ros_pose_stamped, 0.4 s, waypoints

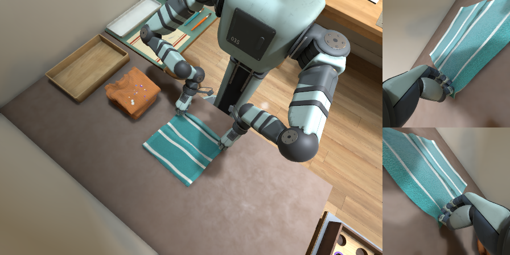R 324 -94 795, 1 2 -100, 100 4 1, 2, tips 14 34 102, 17 49 105, 4 48 105, -11 44 102. L 329 144 797, 2 -1 -100, -100 8 -2, 1, tips 14 -36 102, 18 -50 105, 4 -49 104, -11 -45 103. Base. Camera 651 145 1616, -32 -18 -93, -63 78 7
right_pose: {position: {x: 0.3236, y: -0.0937, z: 0.7954}, orientation: {x: -0.694, y: -0.720, z: -0.014, w: 0.004}}
right_gripper: {position: 0.0016}
right_thumb: {thumb_x: 0.0139, thumb_y: 0.0343, thumb_z: 0.1023}
right_index: {index_x: 0.0170, index_y: 0.0487, index_z: 0.1050}
right_middle: {middle_x: 0.0035, middle_y: 0.0484, middle_z: 0.1045}
right_ring: {ring_x: -0.0109, ring_y: 0.0445, ring_z: 0.1019}
left_pose: {position: {x: 0.3294, y: 0.1439, z: 0.7968}, orientation: {x: -0.679, y: 0.734, z: -0.010, w: 0.006}}
left_gripper: {position: 0.0012}
left_thumb: {thumb_x: 0.0143, thumb_y: -0.0361, thumb_z: 0.1019}
left_index: {index_x: 0.0179, index_y: -0.0504, index_z: 0.1051}
left_middle: {middle_x: 0.0039, middle_y: -0.0492, middle_z: 0.1043}
left_ring: {ring_x: -0.0107, ring_y: -0.0451, ring_z: 0.1025}
base: {forward: 0.0000, left: 0.0000, turn_left: 0.000}

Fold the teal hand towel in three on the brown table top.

right_pose: {position: {x: 0.3323, y: -0.0916, z: 0.8201}, orientation: {x: -0.694, y: -0.720, z: -0.006, w: 0.014}}
right_gripper: {position: 0.0005}
right_thumb: {thumb_x: 0.0149, thumb_y: 0.0483, thumb_z: 0.0973}
right_index: {index_x: 0.0167, index_y: 0.0382, index_z: 0.1011}
right_middle: {middle_x: 0.0038, middle_y: 0.0441, middle_z: 0.1031}
right_ring: {ring_x: -0.0109, ring_y: 0.0435, ring_z: 0.1019}
left_pose: {position: {x: 0.3371, y: 0.1441, z: 0.8202}, orientation: {x: -0.680, y: 0.733, z: 0.004, w: -0.006}}
left_gripper: {position: 0.0001}
left_thumb: {thumb_x: 0.0148, thumb_y: -0.0480, thumb_z: 0.0969}
left_index: {index_x: 0.0172, index_y: -0.0395, index_z: 0.1010}
left_middle: {middle_x: 0.0040, middle_y: -0.0454, middle_z: 0.1024}
left_ring: {ring_x: -0.0108, ring_y: -0.0450, ring_z: 0.1025}
